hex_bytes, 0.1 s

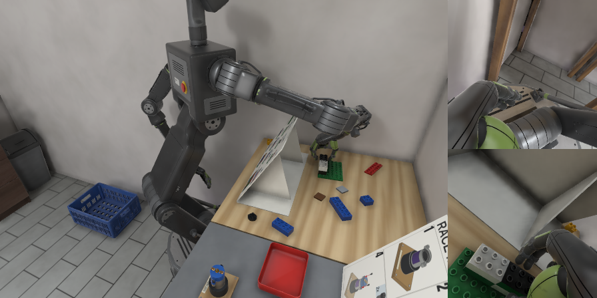R 394 639 937, 0 100 -2, -95 1 32, 40, tips 15 19 124, 24 74 125, 6 74 125, -10 41 63, -22 40 57. L -176 908 1104, 2 63 -78, -96 -21 -19, 96, tips 15 12 123, 21 -106 124, 4 -106 125, -12 -107 122, -28 -104 102. Base. Camera 1464, -2 53 85, 100 4 0

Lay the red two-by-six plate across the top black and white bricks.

8017FF7C180080080093A800800800800800800800800800800800800800800800800800800800800800000800800800800800800800800800800800800800800800800800800
